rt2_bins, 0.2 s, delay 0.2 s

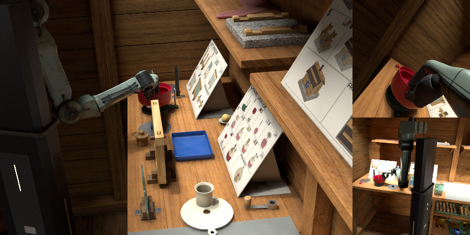R 571 -229 114, 40 7 -91, 90 17 41, 0, tips 20 44 148, 26 63 150, 6 62 149, -16 64 145. Base. Camera -1259 -905 954, 86 26 -44, 26 -96 -4

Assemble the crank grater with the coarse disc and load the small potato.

0 128 129 122 127 127 126 255 128 128 128 128 128 128 128 128 128 128 128 128 128 128 128
